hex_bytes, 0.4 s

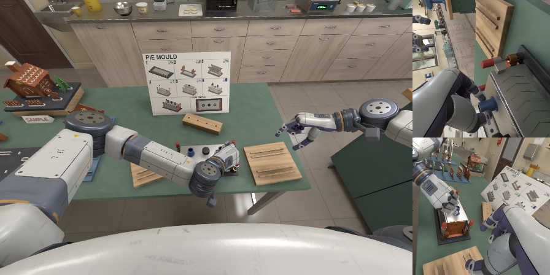R 279 448 302, -44 88 -16, -77 -28 56, 38, tips 15 10 125, 15 83 126, 6 43 74, -10 40 66, -22 39 59. L 61 535 307, -19 61 77, -98 -6 -20, 8, tips 16 -31 124, 16 -62 125, 7 -45 64, -10 -43 57, -22 -41 52. Base. Head -3 55. Camera 646, 0 82 57, 100 0 0

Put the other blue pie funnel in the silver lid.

8008008008008008009BD800800800800800800800800800800800800800800800800800800800800800EAF7F58608177F37A3817800800800800800800800800800800800800800800
